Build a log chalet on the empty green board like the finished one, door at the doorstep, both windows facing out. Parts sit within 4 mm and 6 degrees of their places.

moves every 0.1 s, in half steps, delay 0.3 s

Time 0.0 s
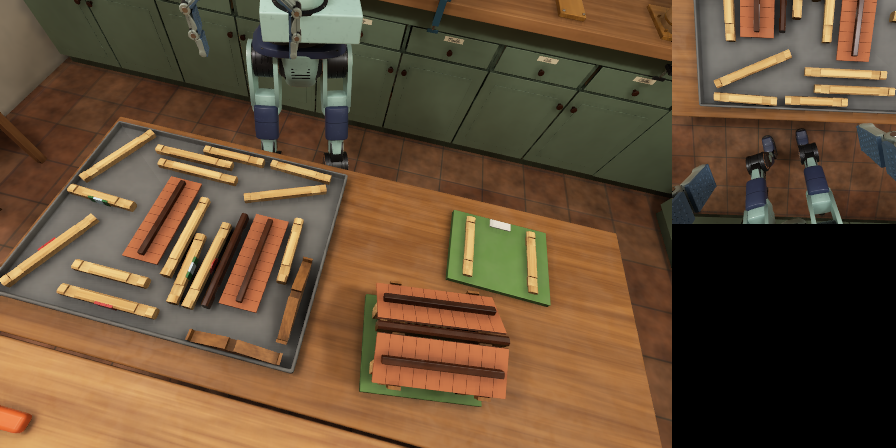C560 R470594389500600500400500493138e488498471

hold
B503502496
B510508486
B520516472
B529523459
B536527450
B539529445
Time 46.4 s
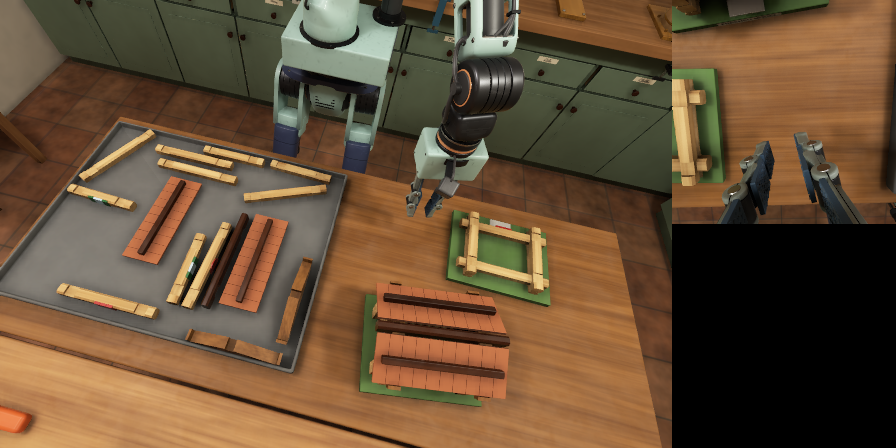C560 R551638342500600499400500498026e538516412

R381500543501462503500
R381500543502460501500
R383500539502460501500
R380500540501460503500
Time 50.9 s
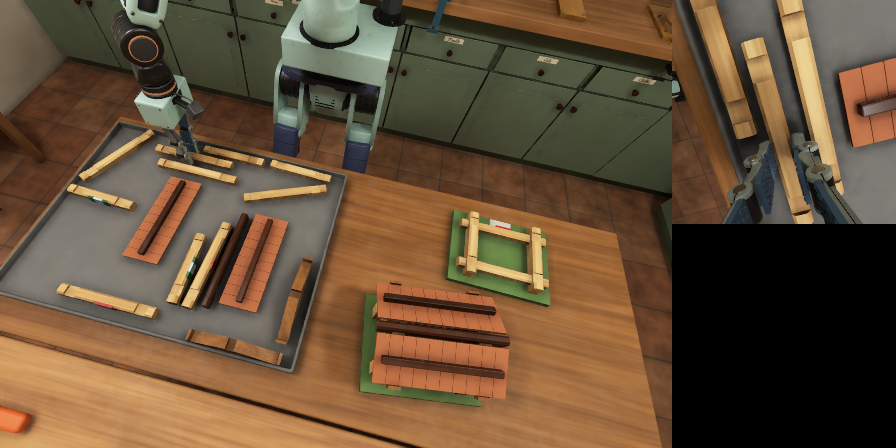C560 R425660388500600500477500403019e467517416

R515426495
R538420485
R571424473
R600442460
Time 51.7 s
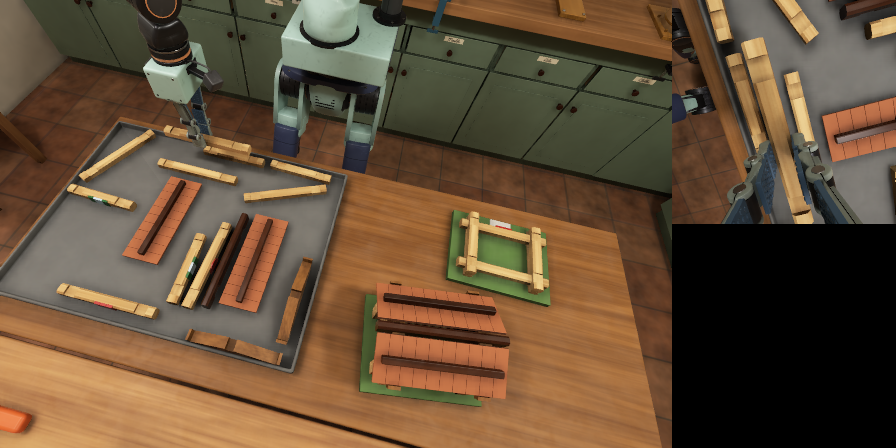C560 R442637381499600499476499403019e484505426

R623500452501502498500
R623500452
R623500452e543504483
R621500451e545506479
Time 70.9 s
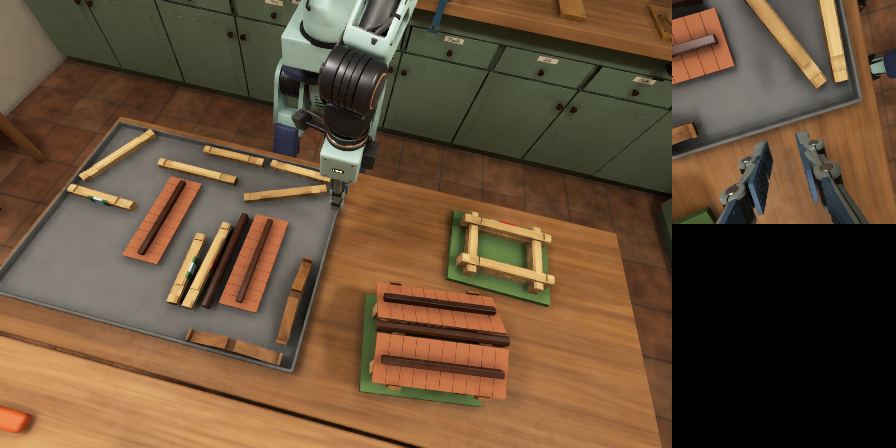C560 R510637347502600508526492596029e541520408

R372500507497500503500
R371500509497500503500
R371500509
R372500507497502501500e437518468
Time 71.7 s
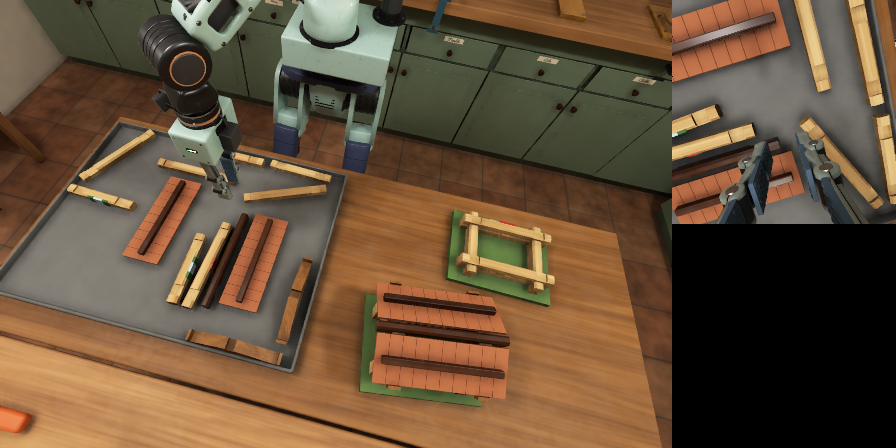C560 R455637351501600504527496596029e515522396

R371500509
R373502510497502501500
R371502509497502501500e412548488
R374508508e412554493
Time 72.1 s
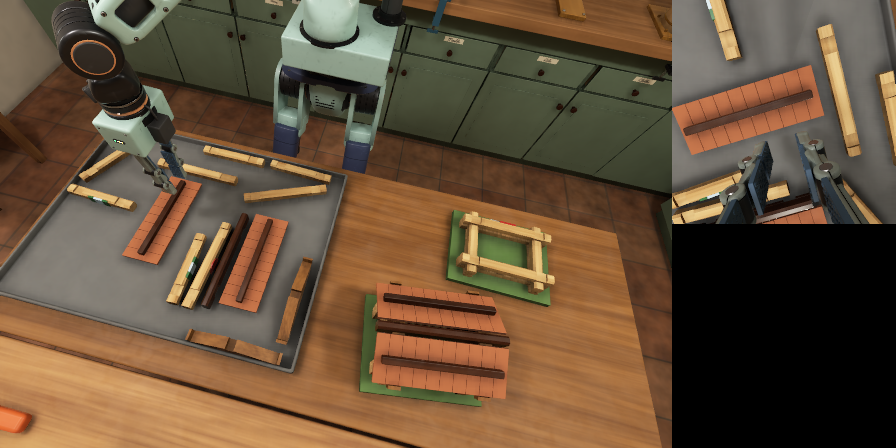C560 R427637353500600502527498596029e498527391

R383516507497500503500e413556497
R398526507
R418536506
R445542504497500501500
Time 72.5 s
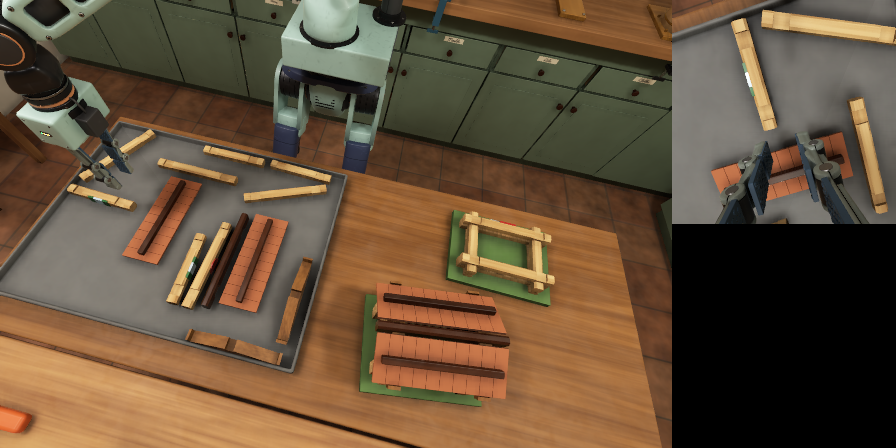C560 R400638355500600502528498596029e478538389

R468544500
R486540499
R496528499
R500514500
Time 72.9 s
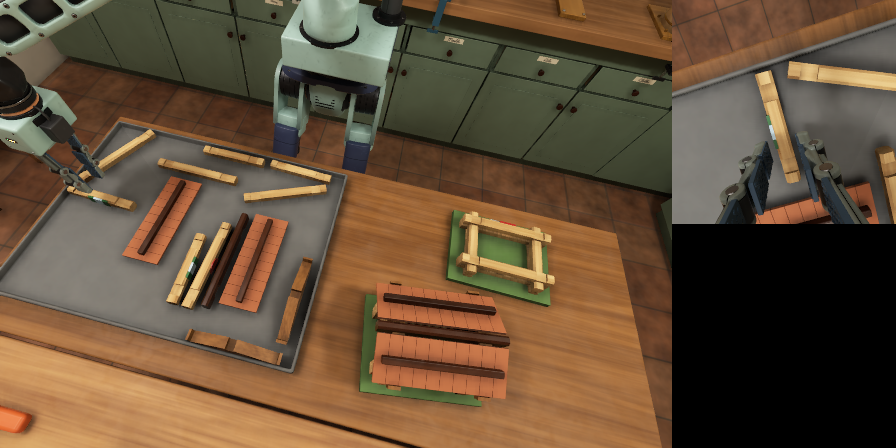C560 R385646357500600501528499596029e462550390

hold
R500502500
hold
hold
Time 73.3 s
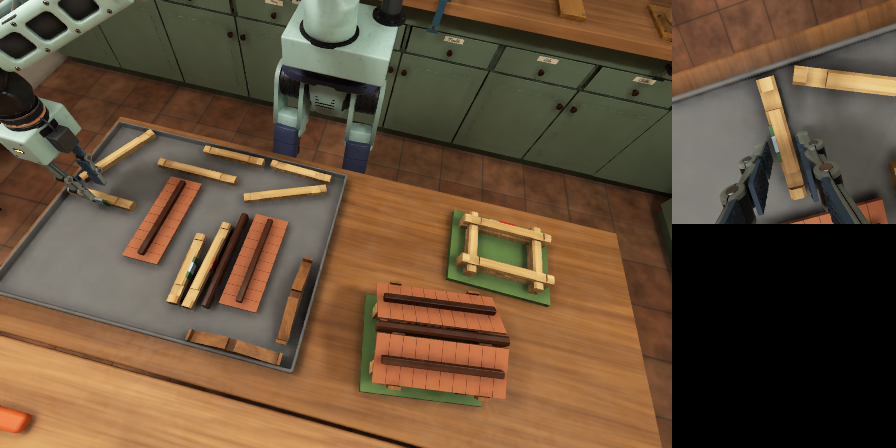C560 R383651356500600500528500596029e460554390

R501514498
R501528496
R501538498
R501536498
R500522500
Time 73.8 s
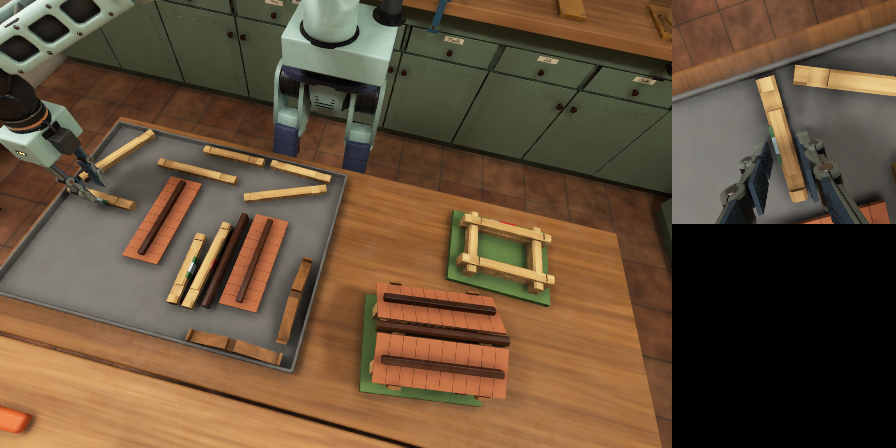C560 R384654356499600500528500596029e460554389

R500508500
hold
hold
R500500500500500500471
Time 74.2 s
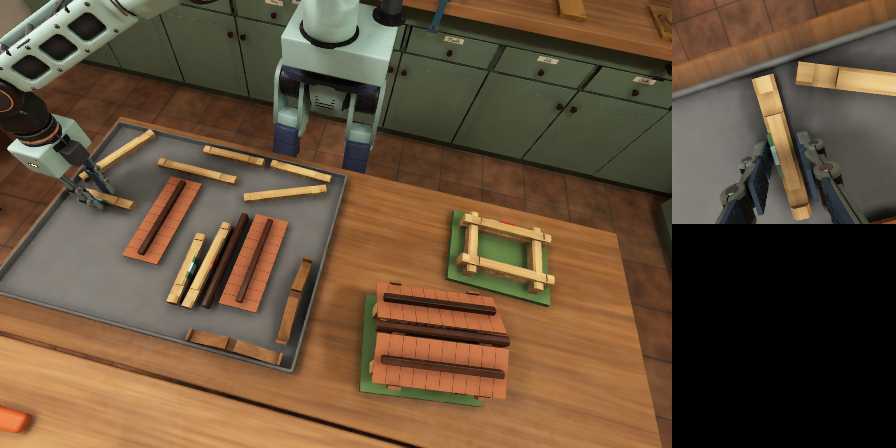C560 R384660356500600500528500596029e459558389

hold
hold
hold
hold
hold
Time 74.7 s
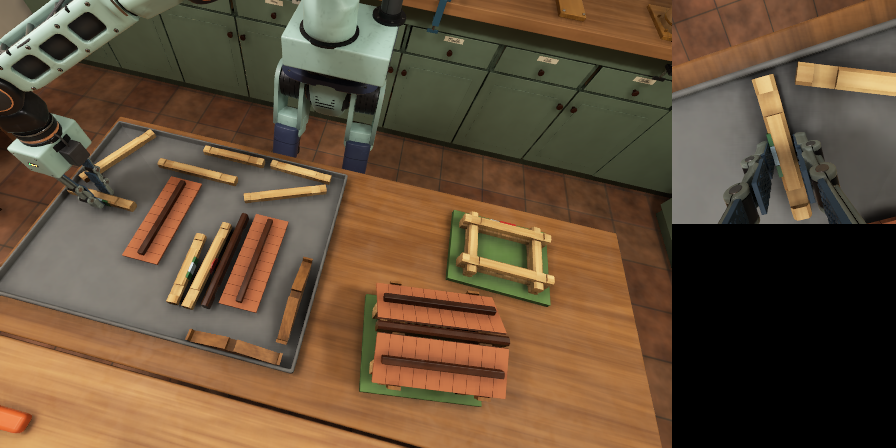C560 R384660356499600500528500596021e459558389

R500488500
R500470500
R503444499
R509424499
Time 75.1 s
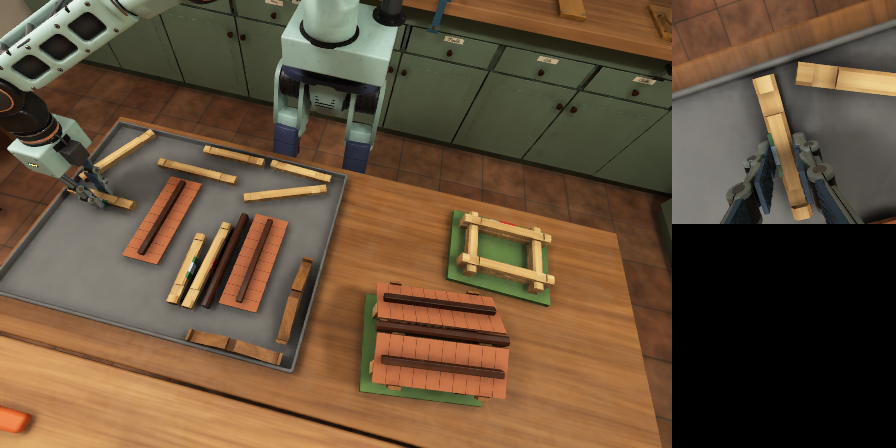C560 R384660356499600500528500596020e459558389

R527410498500494500500e535448503
R552402495500488500500
R579408491502484501500
R603430490503480499500
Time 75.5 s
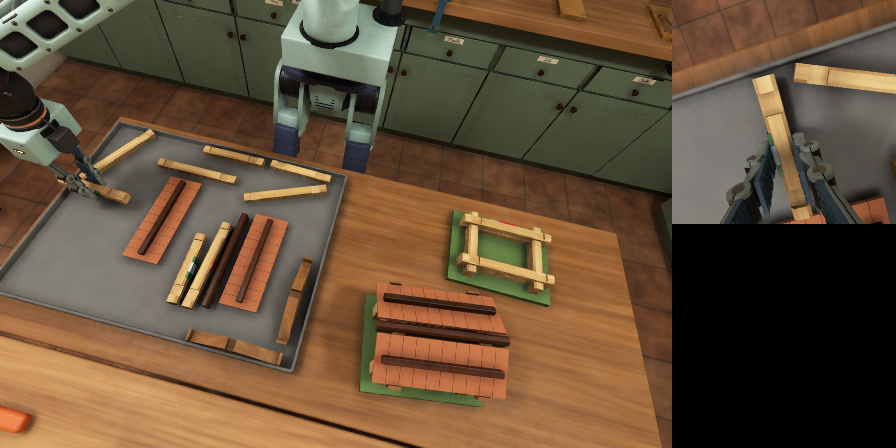C560 R384649356499600500528500596020e461551390

R618458489503478499500
R626480488503476499500
R628492487501474498500
R630498487501474498500e582456520
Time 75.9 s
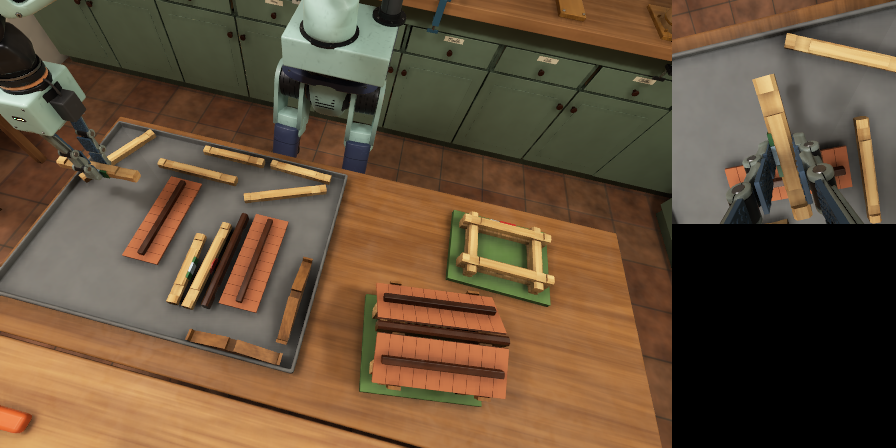C560 R400630354499600499517501599020e477535391

R630500487501472498500
R631500486503470499500
R628500487503470499500
R630500487501470498500
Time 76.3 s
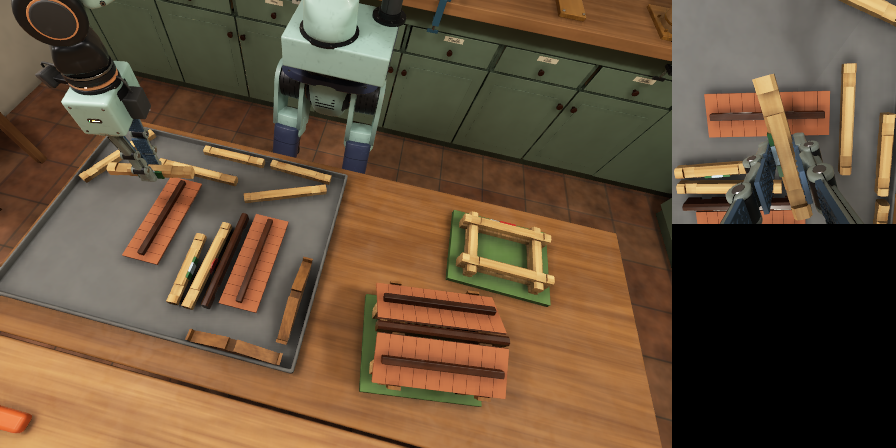C560 R427627351499600499498501600020e496523396

R628500487501468498500
R627500489500466500500
R628500487500466500500e552484532
R630500487501466498500e549490528
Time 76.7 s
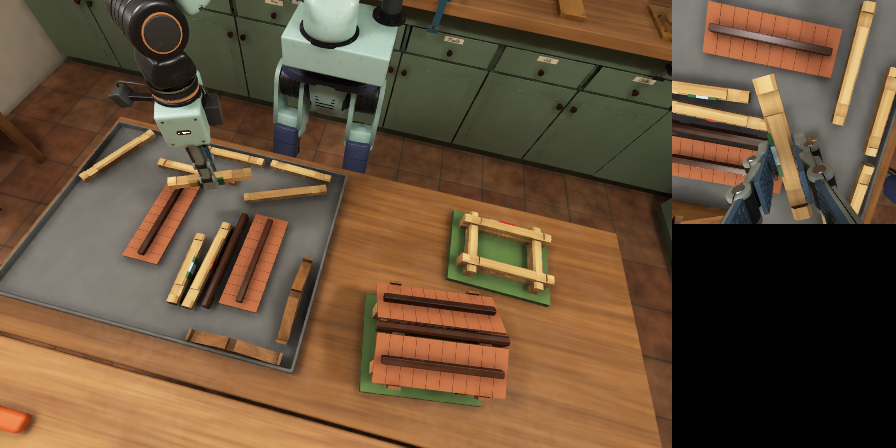C560 R456628348499600500476500597020e510515403

R628500487501468498500e542492523
R626500486501468498500e539494522
R628500487501466498500e537498519
R630500487501466498500e538502517
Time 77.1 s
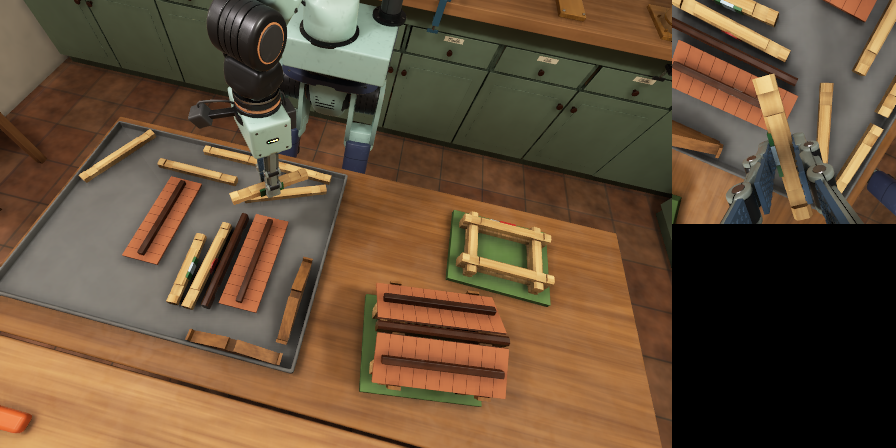C560 R483628345499600500452500588020e521512410

R630498487501468498500
R628500487499470497500
R628500487498470499500
R630500487500470500500
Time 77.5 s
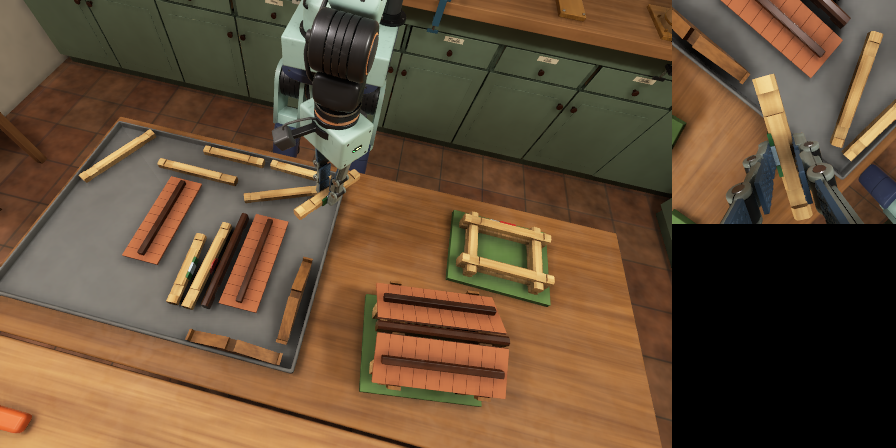C560 R511628342499600500432500573020e530511414

R630500487501472498500
R628500487499474497500
R626502488499474497500e550530494
R628502487500476500500e553536491
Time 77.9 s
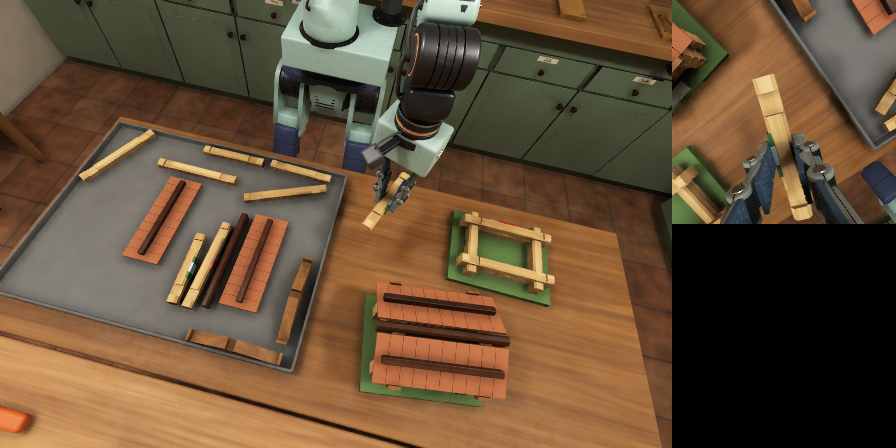C560 R539627339499600500417499556020e539514415

R626506488500478500500e548540487
R614512490499482497500
R596520491499486497500
R581526492499488497500
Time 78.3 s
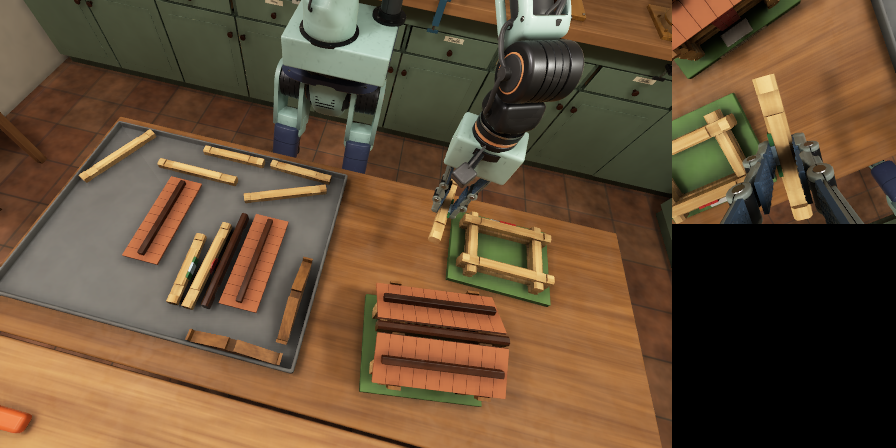C560 R567628336499600500408499539020e549521413

R559534492498492499500
R535538494498496499500
R516530498
R504514500501500498500
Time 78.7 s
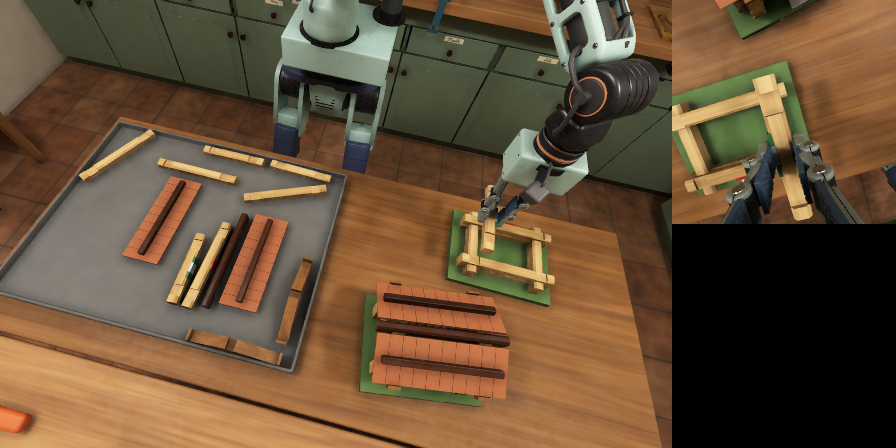C560 R589632334500600500404500528020e558530410

hold
hold
hold
hold
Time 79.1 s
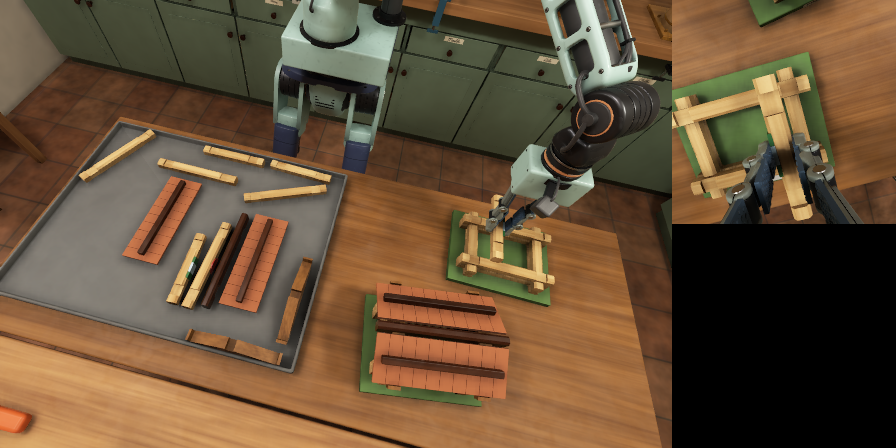C560 R594638333500600499403500526020e561535408

hold
B500503500
B500510500
B501518500
B502524500
B502529500
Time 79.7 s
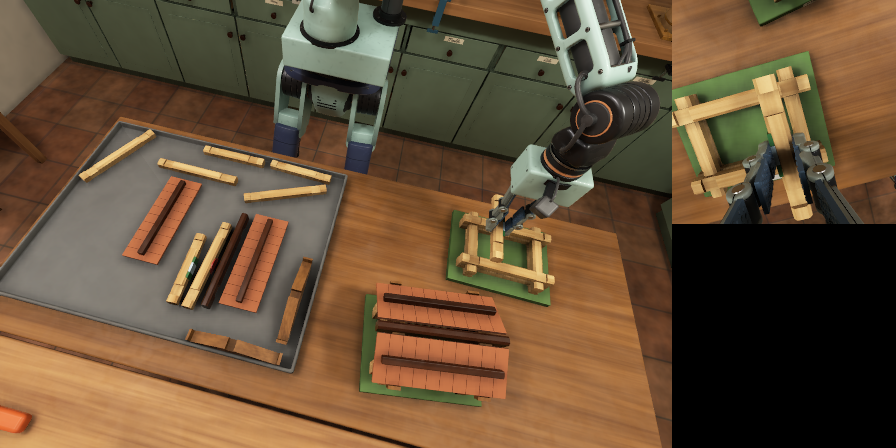C560 R594637333500600500403500526020e561535408

B502532500
B502534500
B502533500
B502530500
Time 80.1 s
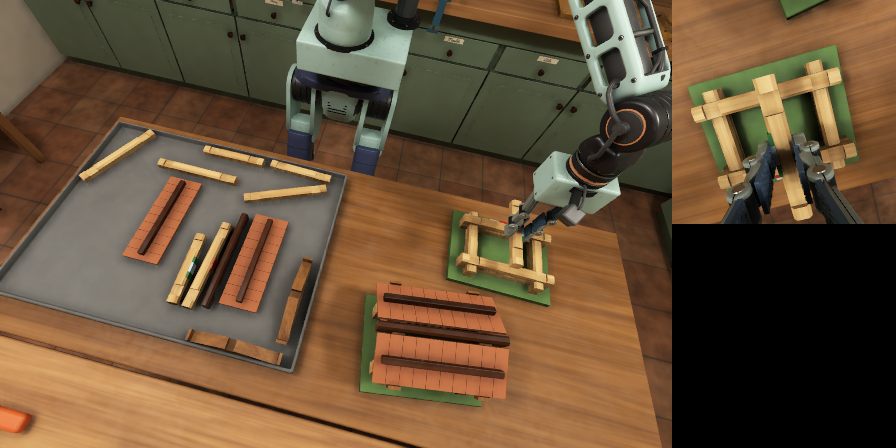C560 R604637330500600500403500526020e570535405

B501525500
B501519500
B501513500
B501507500
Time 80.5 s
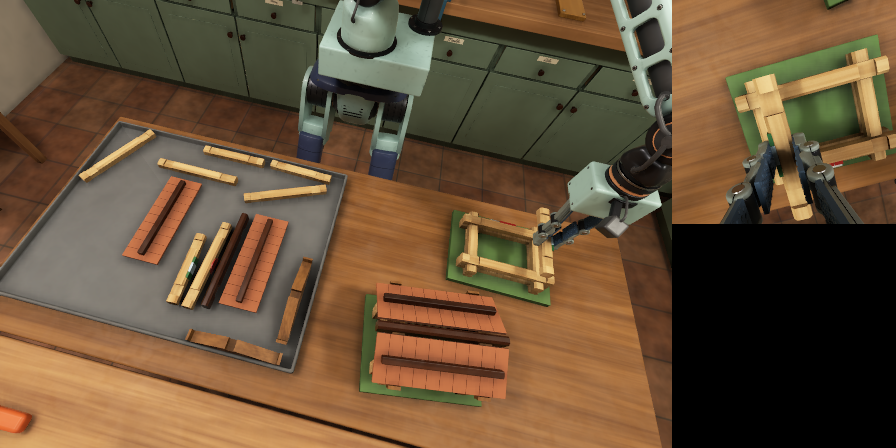C560 R618638325500600500403500526020e583535401

hold
hold
R499496502
R499498502
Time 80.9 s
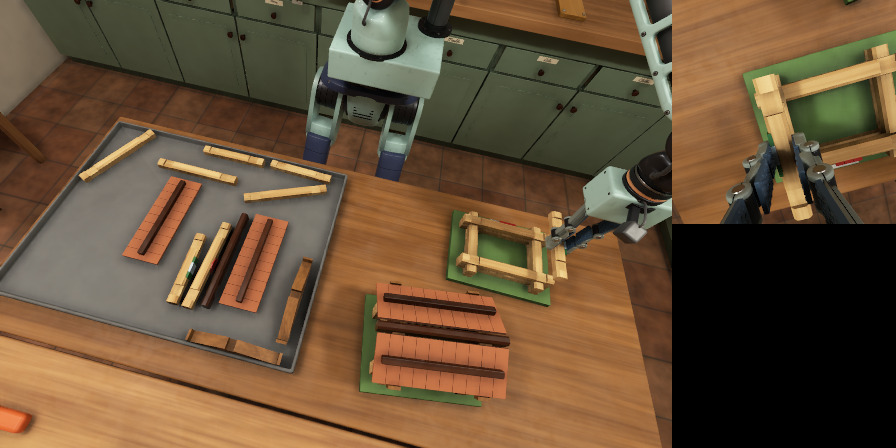C560 R623638324500600500403500526020e590535399

R499514502
R499532502
R500538500
R500530500
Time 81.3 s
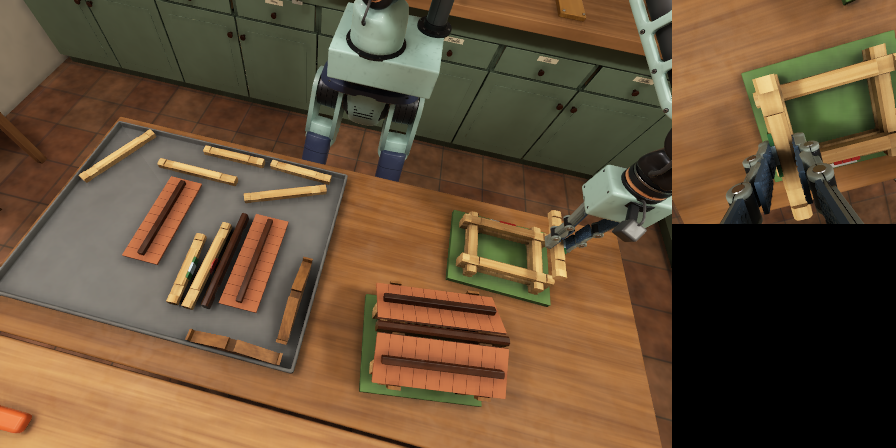C560 R622637324500600500403500526020e589534399

R500516500
R500508500
hold
hold
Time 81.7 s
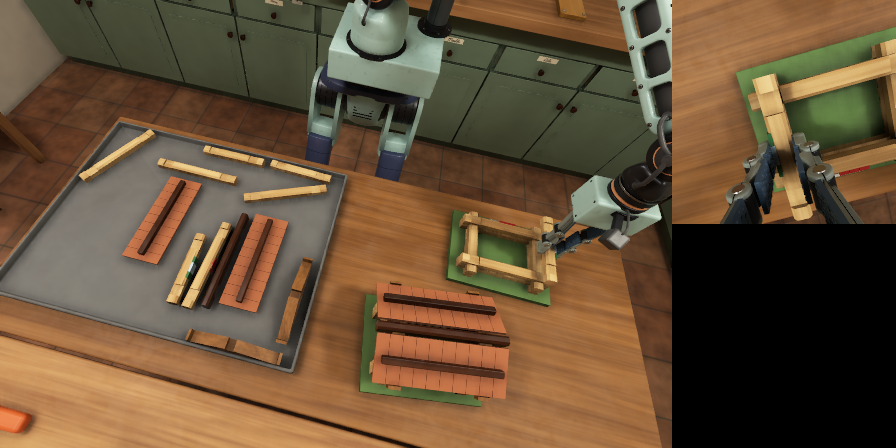C560 R622644325500600500403500526020e590537398

hold
R498508499
R499518497
R499520497
R500514500
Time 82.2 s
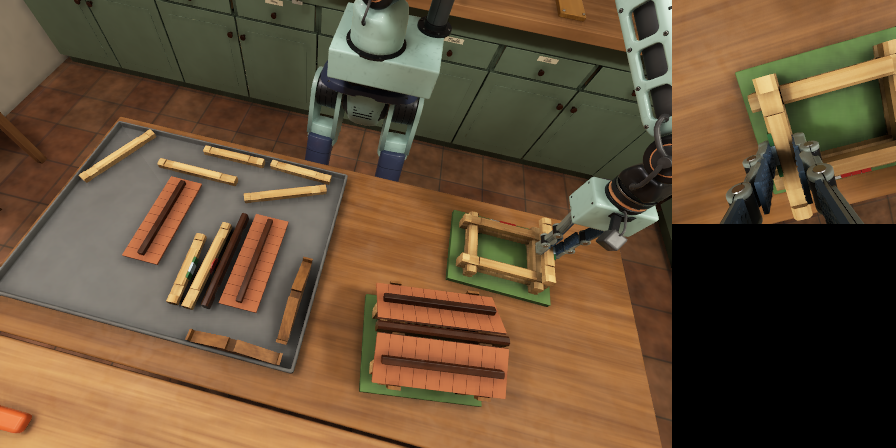C560 R622645325500600500403500526020e590537397

R500510500
R500510500
hold
hold
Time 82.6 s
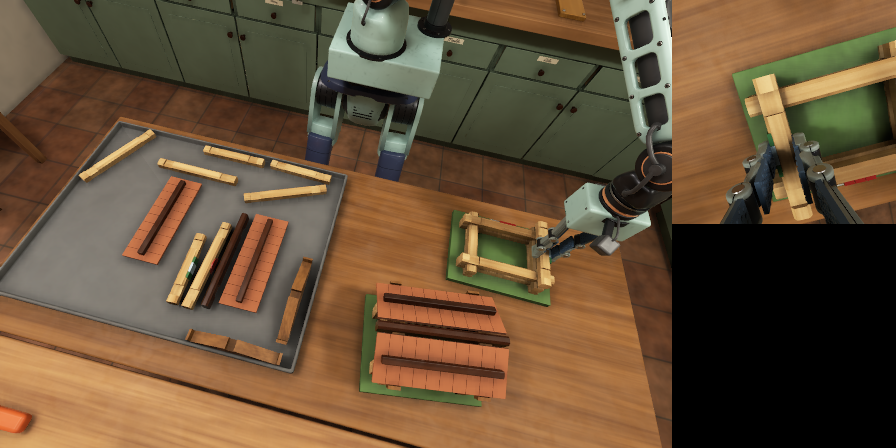C560 R622649324500600500403500526020e591539396

R500502500
R500496500
hold
R502498501
R502504501
R502510501
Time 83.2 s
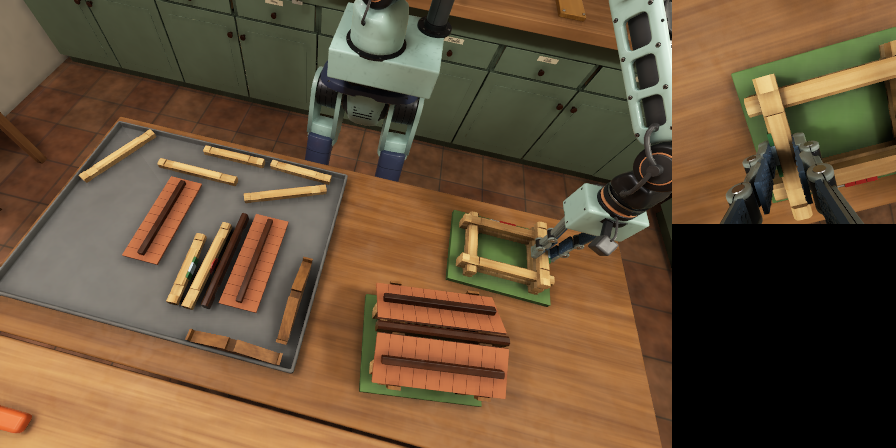C560 R622649324500600500403500526020e591539396

hold
hold
hold
R500500500500500500510
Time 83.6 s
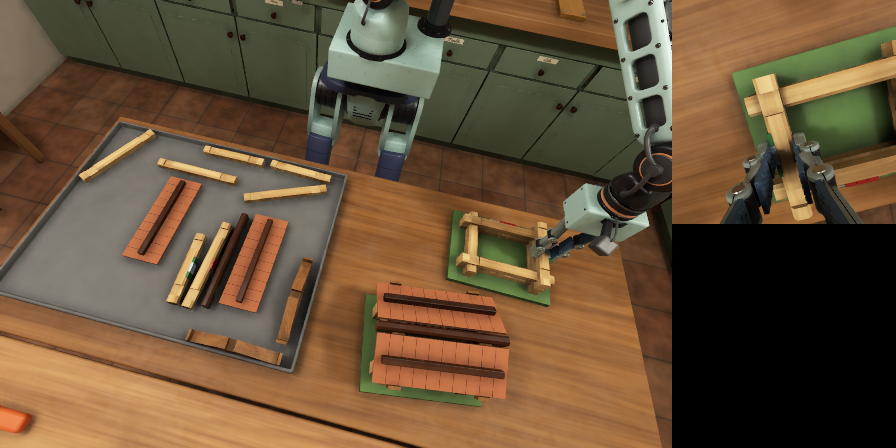C560 R622650324500600500403500526020e591539396

R500500500500500500507
hold
hold
R500496500
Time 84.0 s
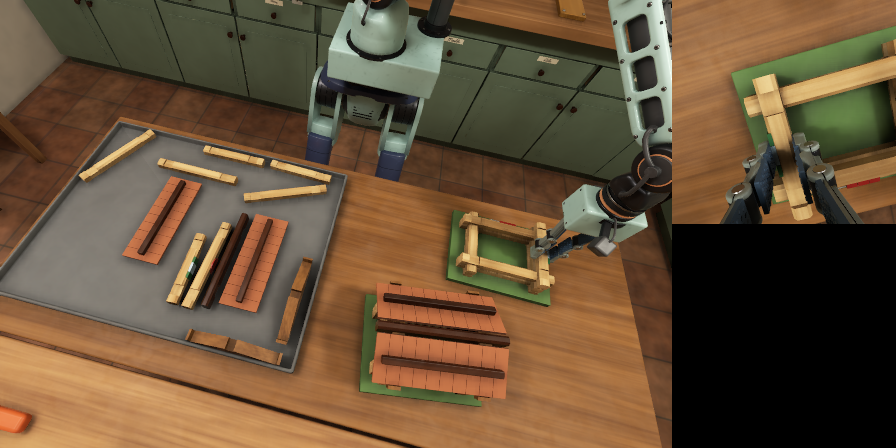C560 R622650324500600500403500526023e591540396

R498480499
R494460500
R473446498
R444444499
